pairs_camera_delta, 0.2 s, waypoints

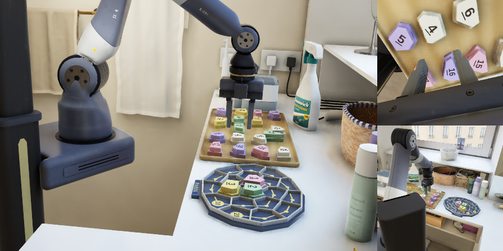R 134 -6 1197, -3 96 29, 99 8 -15, 43. Base. Camera 414, 4 -96 -29

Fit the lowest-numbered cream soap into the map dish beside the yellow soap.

position x=+4 y=-2 z=+33 rotation rx=+0.3 ry=-0.1 rz=-0.1
